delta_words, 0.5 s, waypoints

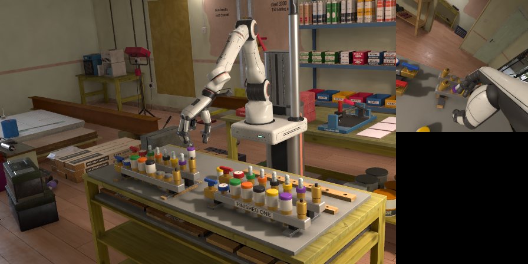R -47 541 1812, 0 100 0, -91 -1 -42, 48, tips 21 32 177, 34 101 178, 9 101 178, -14 58 94, -30 55 84. Base. Camera 742, -2 27 96, 100 8 0

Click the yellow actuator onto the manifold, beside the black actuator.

R right 87 down 65 away 11 tipaway 1 tipright 1 close 1t500500500i500500500m500500500r500500500l500500499 B500500500
